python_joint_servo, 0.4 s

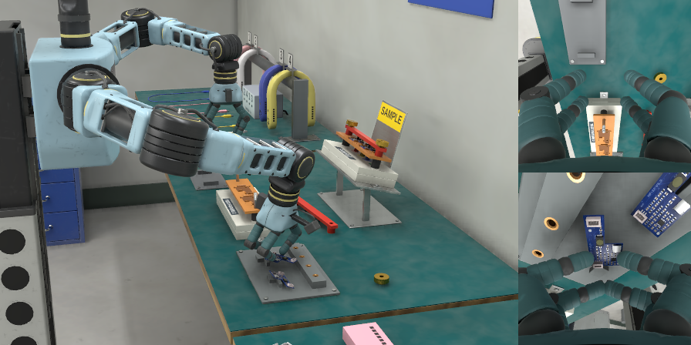R joints 87 69 -106 108 -83 72 -3, 399 -274 824, -15 19 -97, -77 -64 0, 21, tips 19 -18 109, 19 20 109, -19 6 107, -19 -6 107. L joints 114 62 -113 120 -81 84 55, 411 234 950, 0 0 -100, 100 0 0, 42, tips 19 29 131, 19 -29 131, -19 -29 131, -19 29 131. Torso joints 660. Base. Camera 80 -1548 1436, 22 92 -31, 97 -23 0
right.servo_j([1.522, 1.205, -1.856, 1.894, -1.441, 1.262, -0.059])
right.gripper.move(0.021)
right.move_thumb(0.019, -0.018, 0.109)
right.move_index(0.019, 0.020, 0.109)
right.move_middle(-0.019, 0.006, 0.107)
right.move_ring(-0.019, -0.006, 0.107)
left.servo_j([1.991, 1.085, -1.964, 2.093, -1.414, 1.463, 0.961])
left.gripper.move(0.042)
left.move_thumb(0.019, 0.029, 0.131)
left.move_index(0.019, -0.029, 0.131)
left.move_middle(-0.019, -0.029, 0.131)
left.move_ring(-0.019, 0.029, 0.131)
torso.move(0.660)
base.move(0.000, 0.000, 0.000)

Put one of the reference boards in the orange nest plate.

right.servo_j([1.628, 1.078, -1.789, 2.012, -1.389, 1.299, 0.422])
right.gripper.move(0.006)
right.move_thumb(0.019, -0.013, 0.107)
right.move_index(0.019, 0.013, 0.105)
right.move_middle(-0.019, 0.003, 0.106)
right.move_ring(-0.019, -0.003, 0.106)
left.servo_j([1.992, 1.085, -1.964, 2.092, -1.413, 1.464, 0.961])
